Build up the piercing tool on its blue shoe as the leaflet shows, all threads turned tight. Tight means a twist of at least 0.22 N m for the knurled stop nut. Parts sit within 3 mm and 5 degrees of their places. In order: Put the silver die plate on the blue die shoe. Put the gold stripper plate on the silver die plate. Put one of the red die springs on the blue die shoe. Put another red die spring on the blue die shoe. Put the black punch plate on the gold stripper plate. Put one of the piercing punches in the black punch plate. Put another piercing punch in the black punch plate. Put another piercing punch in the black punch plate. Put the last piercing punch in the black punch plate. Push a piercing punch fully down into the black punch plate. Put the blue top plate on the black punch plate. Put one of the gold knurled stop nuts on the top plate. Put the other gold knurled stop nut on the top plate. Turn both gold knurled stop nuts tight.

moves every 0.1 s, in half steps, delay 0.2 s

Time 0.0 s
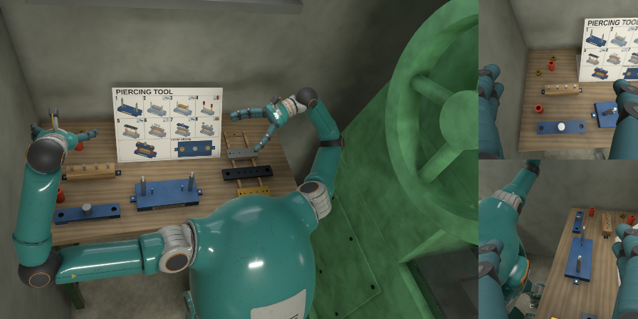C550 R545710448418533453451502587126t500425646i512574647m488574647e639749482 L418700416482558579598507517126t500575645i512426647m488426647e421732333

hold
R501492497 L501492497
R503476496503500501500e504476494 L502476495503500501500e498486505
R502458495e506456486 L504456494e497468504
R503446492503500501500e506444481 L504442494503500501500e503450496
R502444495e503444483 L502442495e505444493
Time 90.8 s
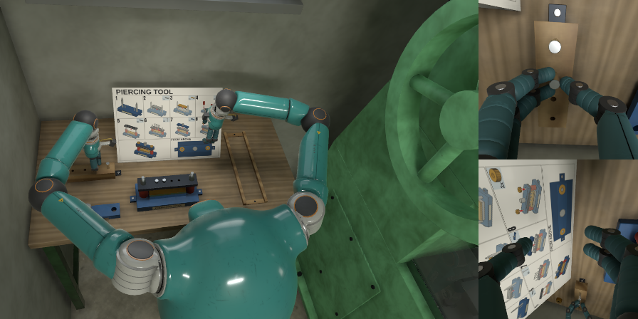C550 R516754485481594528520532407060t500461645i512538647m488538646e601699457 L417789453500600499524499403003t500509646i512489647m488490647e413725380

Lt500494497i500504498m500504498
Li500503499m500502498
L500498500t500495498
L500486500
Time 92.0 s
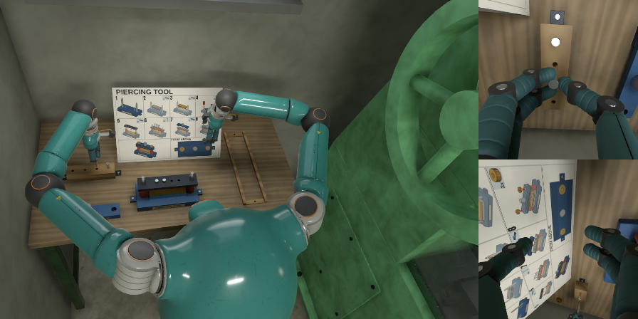C550 R516754486481594528520532407060t500461645i512538647m488538646e601699457 L418775453500600500524500403001t500508645i512489646m488491647e413718379

L594470482
L600480481
L601480483
L601480483t500495498m500503499
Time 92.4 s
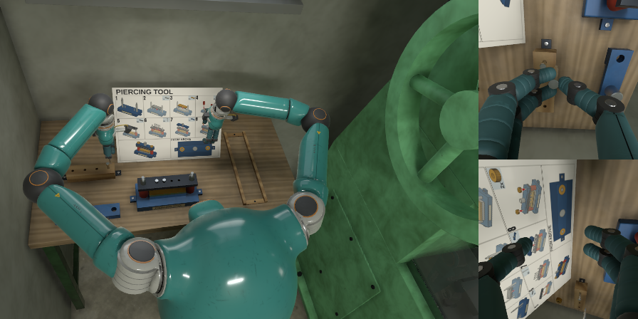C550 R516754485481594528520532407060t500461645i512538647m488538646e601700458 L435765450500600500524500403001t500508645i512489646m488491647e413713380

L598480482
L598480482i500504499
L600480481e532484533
L601480483
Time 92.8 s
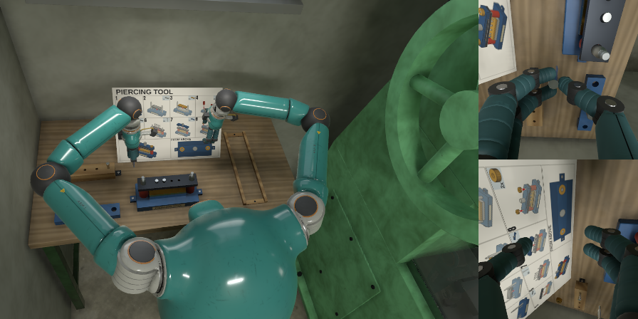C550 R516754485481594528520532407060t500461645i512538647m488538646e601700458 L457760447499600500524500403000t500508645i512489646m488491647e417712385

L597482483
L588498483
L572512486
L541526493
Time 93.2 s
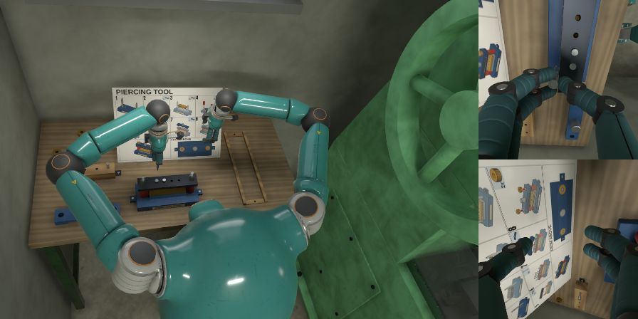C550 R516754485481594528520532407060t500461645i512538647m488538646e601699457 L478756443499600500524500403000t500508645i512489647m488491647e425709392

L514530497
L503522501
hold
hold
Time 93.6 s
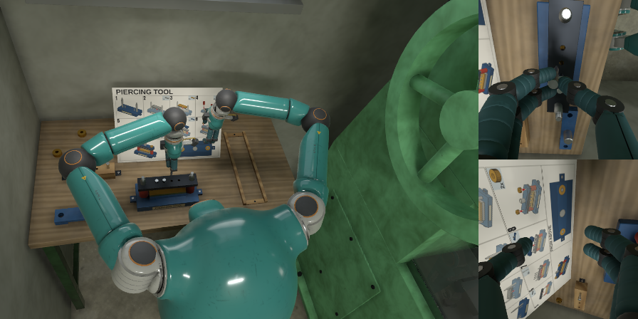C550 R516754486481594528520532407060t500461645i512538647m488538646e601699457 L488761441500600500524500403000t500508645i512489647m488491647e429712397

hold
L498502492504500498500
L499504485508500498500
L501504484508500498500
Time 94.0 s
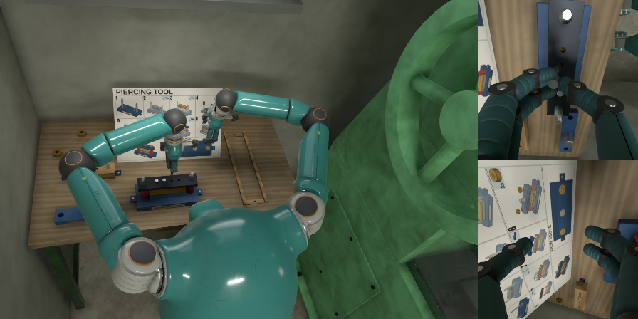C550 R516754486481594528520532407060t500461645i512538647m488538646e601699457 L488762441500600501524501403000t500508645i512489647m488491647e429712397

L503506487508500498500
L503510492
L499514498
L498516501
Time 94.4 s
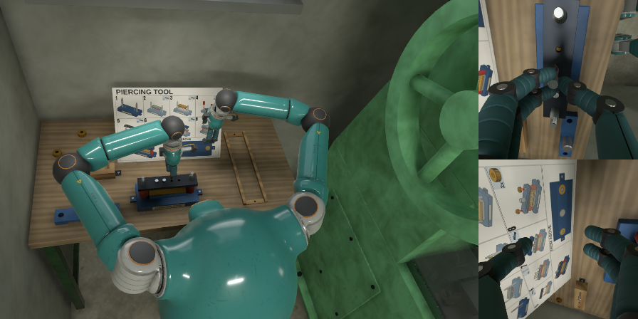C550 R516754485481594528520532407060t500461645i512538647m488538646e601699457 L489763438501600507524506403000t500508645i512489647m488491647e426713394

L500518500
L500520500
L500524500
L500530500
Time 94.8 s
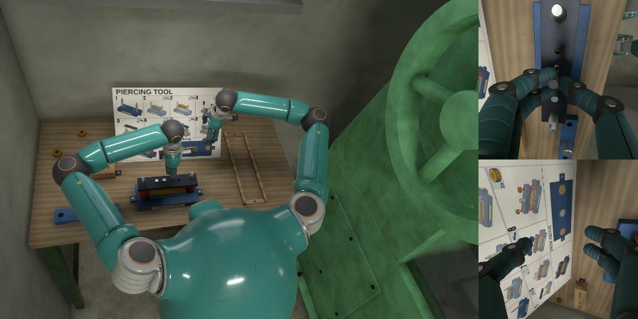C550 R516754486481594528520532407060t500461645i512538647m488538646e601699457 L489767438501600507524506403000t500508645i512489647m488491647e425715394

L500532500
L500526500
L500520500
L500518500
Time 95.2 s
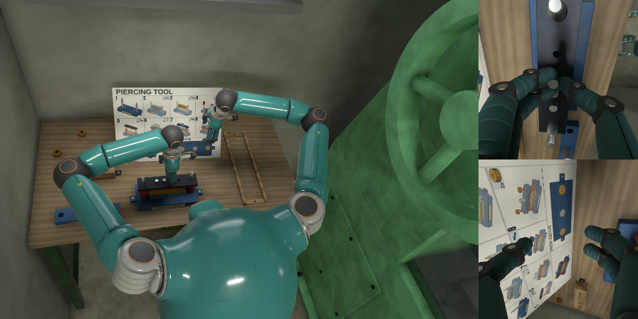C550 R516754486481594528520532407060t500461645i512538647m488538646e601699457 L488773438501600507524506403000t500508645i512489647m488491647e425719394

L498514501
L498506501
hold
L500504500
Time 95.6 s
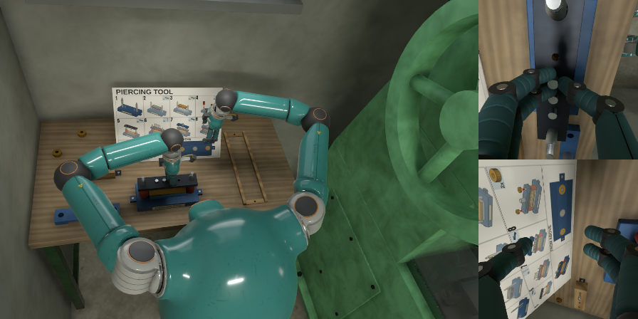C550 R516754485481594528520532407060t500461645i512538647m488538646e601699457 L488776438501600507524506403000t500507645i512489647m488491647e425721393

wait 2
Lt500500499i500501499m500500499
L500500500t500508500i500495500m500494500
Lt500513500i500492500m500489500
Lt500512500i500491500m500489500
Lt500509501
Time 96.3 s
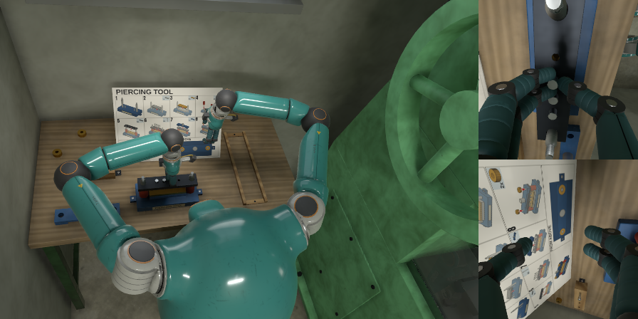C550 R516754485481594528520532407060t500461645i512538647m488538646e601699457 L489776438501600507524506403002t500509645i512489646m488491646e425721393

Lt500506501i500497500m500497500
Lt500502500
hold
L498496501t500499500
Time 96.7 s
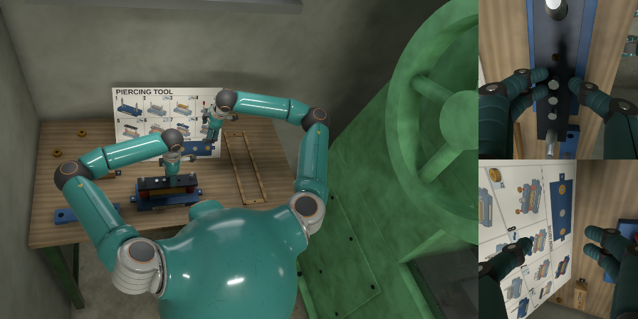C550 R516754485481594528520532407060t500461645i512538647m488538646e601699457 L489776438501600507524506403024t500521645i512480646m488481646e425721394

L500482500
L495466503
L475460517
L451468531498500501500e488474490
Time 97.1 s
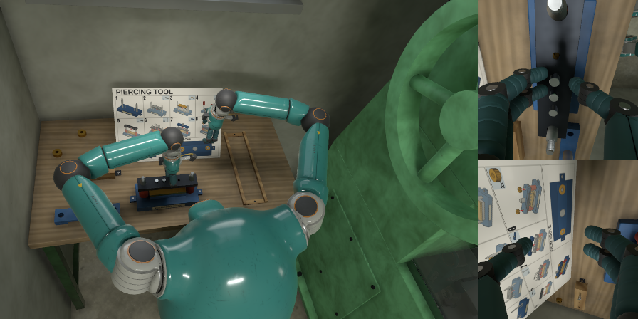C550 R516754485481594528520532407060t500461645i512538647m488538646e601699457 L488773438502600507524506403024t500521645i512480646m488480646e425720394

L429488547e485484488
L418510555497500499500e487502487
L411522554496500500500e487510487
L405522548
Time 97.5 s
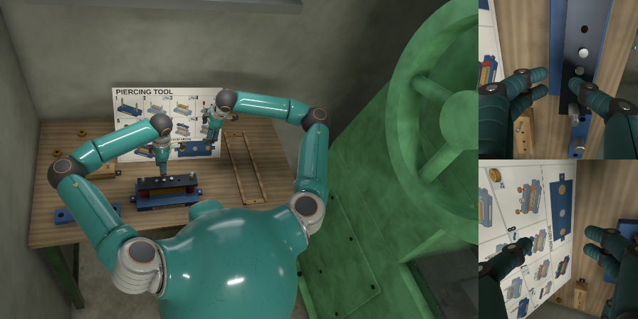C550 R516754485481594528520532407060t500461645i512538647m488538646e601699457 L477769446501600505524505403024t500521645i512480646m488480646e423716391

L402524536
L399522526499500503500
L395522515
L397522505498498501500
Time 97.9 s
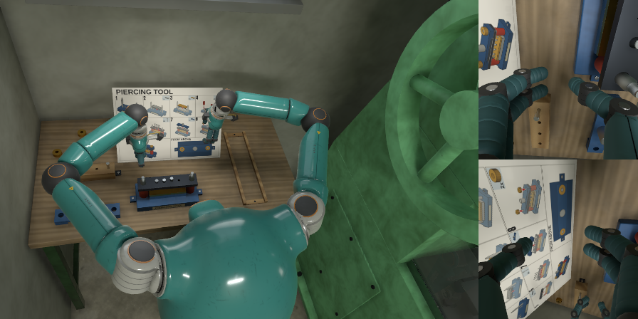C550 R516754486481594528520532407060t500461645i512538647m488538646e601700457 L456774455501600503524503403024t500521645i512480646m488480646e420718388

L397524500498498501500
L406528500498500501500
L437538500
L471544501e499512498
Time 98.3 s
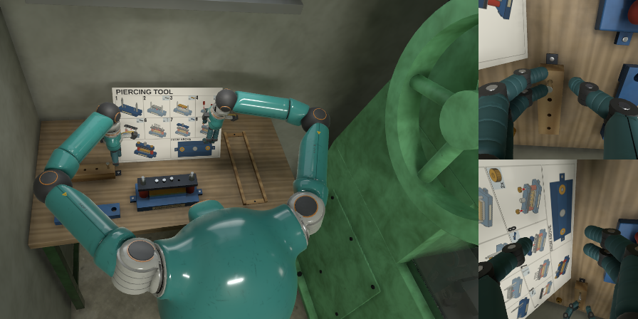C550 R516754485481594528520532407060t500461645i512538647m488538646e601699457 L433779456501600501524501403024t500521645i512480646m488480646e416720384

L491540500499500503500
L500528500
L502518499
L500506500
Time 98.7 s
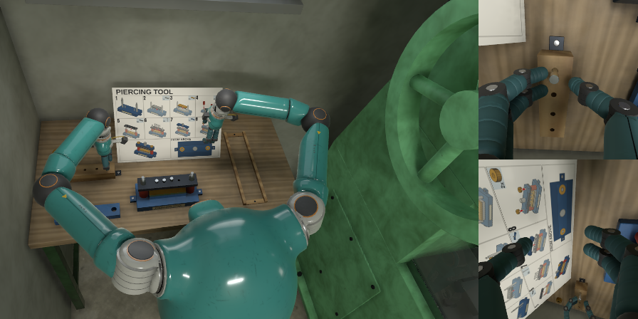C550 R516754486481594528520532407060t500461645i512538647m488538646e601699457 L427787456500600500524500403024t500521645i512480646m488480646e415723382

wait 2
L501502502t500495500i500505500m500504500
hold
Lt500495500i500505500m500504500
L500500500t500495500i500505500m500504500
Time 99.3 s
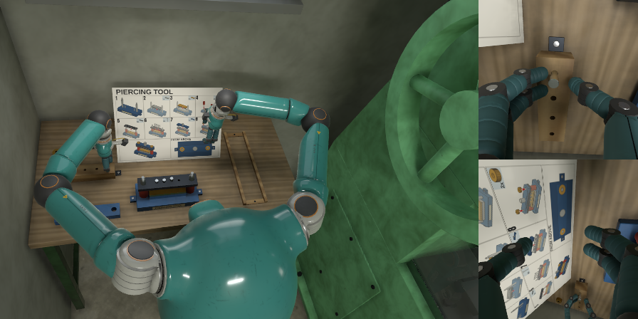C550 R516754485481594528520532407060t500461645i512538647m488538646e601699457 L427789456500600500524500403022t500520645i512481647m488481646e415724383

Lt500495500i500505500m500504500
Lt500495500i500505500m500504500
Lt500495500i500505500m500504500
Lt500495500i500505500m500504500
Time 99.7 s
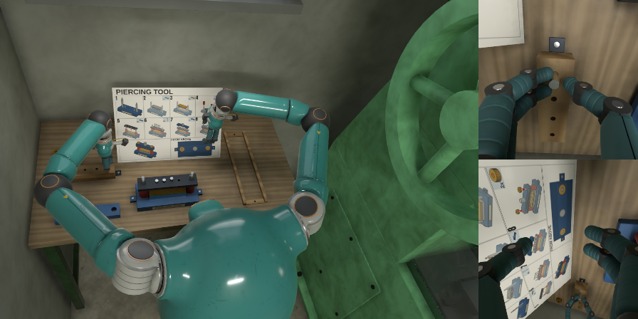C550 R516754485481594528520532407060t500461645i512538647m488538646e601699457 L427789456500600500524500403010t500514646i512487647m488486646e416724383

Lt500495500i500505500m500505500
Lt500499500i500501500m500501500
Lt500496498i500503498m500502499
Lm500503498
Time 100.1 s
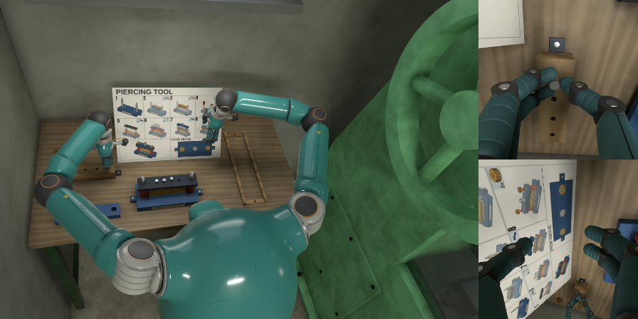C550 R516754485481594528520532407060t500461645i512538647m488538646e601699457 L427789456500600500524500403002t500509646i512491647m488489647e416724383

L500498500t500494497i500505498m500505498
L500484500
L500470500t500495498m500504499
L500460500
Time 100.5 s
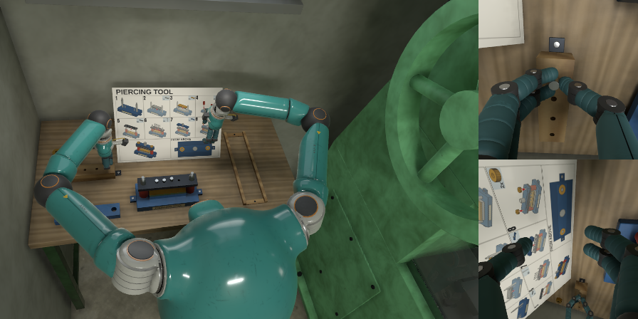C550 R516754486481594528520532407060t500461645i512538647m488538646e601699457 L427789456500600500524500403000t500508645i512492646m488490646e416724383

L502456499
L510448497
L527442495
L557448489499500498500
